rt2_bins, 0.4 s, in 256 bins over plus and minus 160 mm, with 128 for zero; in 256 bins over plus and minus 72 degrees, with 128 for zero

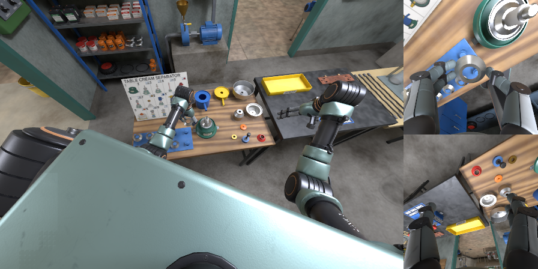R 608 -262 335, 27 3 -96, -9 100 0, 126, tips 0 -75 146, 12 74 147, -12 74 147. L 497 264 170, 1 2 -100, -17 -99 -2, 53, tips 0 35 146, 12 -34 147, -12 -35 147. Base. Camera 113 23 872, 42 17 -89, 37 -93 0

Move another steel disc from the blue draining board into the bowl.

0 128 128 128 128 128 128 0 128 128 128 128 128 128 128 128 128 175 72 138 128 128 128 179 128 128 128 128 128 128 128 128 128 128 128 128
